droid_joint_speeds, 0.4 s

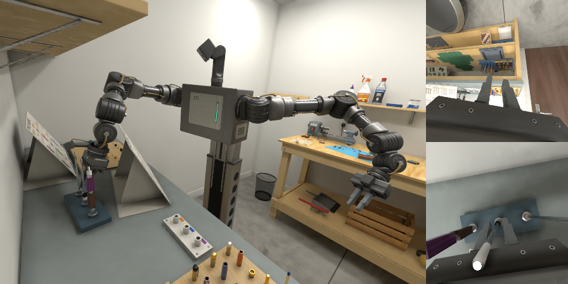R joints 99 4 -118 72 -62 -5 -13, 676 -89 958, 37 -5 -93, -12 -99 0, 24. L joints 72 131 -110 88 -35 51 27, 95 702 975, 59 -32 -74, 54 84 7, 22. Torso joints 772. Base. Camera 917 616 1341, -79 -55 -28, -59 80 9

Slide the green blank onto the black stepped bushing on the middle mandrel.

[0.18, 0.02, 0.09, 0.06, -0.14, 0.12, 0.01, 0.78, 0.00, 0.00, 0.00, 0.00, 0.00, 0.00, 0.00, 0.80, 0.000, 0.000, 0.000, 0.000]
